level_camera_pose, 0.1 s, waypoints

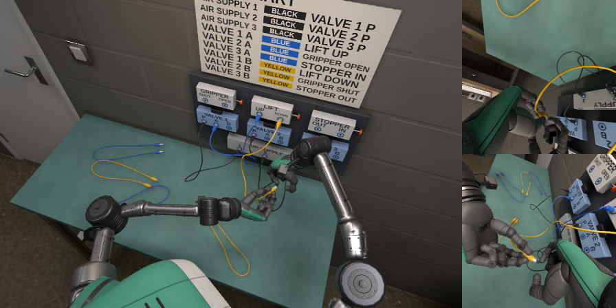R 154 867 511, 11 95 -30, -64 30 71, 13, tips 17 27 106, 17 67 108, 7 43 74, -10 40 64, -22 39 59. L 112 865 494, 70 -4 71, -44 -81 39, 4, tips 16 -38 124, 24 -59 126, 6 -55 124, -10 -43 56, -22 -42 50. Base. Camera 1104, -1 80 59, 100 1 0
R538717378511595470436530571013t500500500i500500500m500500500r500500500l500500500 L528716373570496571456419539004t500500500i500500500m500500500r500500500l500500500 B500500500

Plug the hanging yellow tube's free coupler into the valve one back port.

R551714375510595469437530571013t501499500i501499500r500500502 L515716383564497577453419536000t500490497i499509497m500502499r501500500l501500500
